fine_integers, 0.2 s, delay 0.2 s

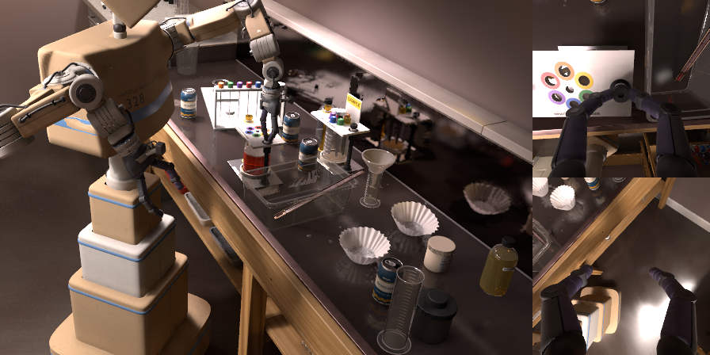R 415 -421 309, 54 17 -82, 3 -98 -18, 84, tips 0 -51 146, 0 50 146. L 427 218 196, 0 0 -100, 73 -69 0, 18, tips 0 17 145, 0 -17 146. Base. Camera 1007 -1440 1059, -28 82 -50, 93 36 7
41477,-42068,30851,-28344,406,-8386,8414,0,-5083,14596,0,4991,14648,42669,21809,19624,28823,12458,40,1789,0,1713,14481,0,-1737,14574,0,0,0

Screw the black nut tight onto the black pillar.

41498,-42020,30864,-28350,405,-8379,8441,0,-5076,14599,0,5014,14648,42670,21871,19691,29300,11319,29,197,0,-1199,12865,0,2381,11999,6,-5,-1
